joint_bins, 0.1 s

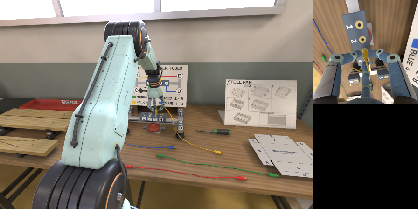R joints 3 41 77 -2 55 39, 604 -33 144, 4 -3 -100, 76 -64 5, 26, tips 0 -21 146, 18 10 146, -18 11 146. Torso joints 316. Base. Camera -146 -159 578, 87 14 -47, 14 -99 -3

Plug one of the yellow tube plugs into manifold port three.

128 128 129 126 127 130 46 128 128 128 128 128 128 128 128 128 128 128 128 128
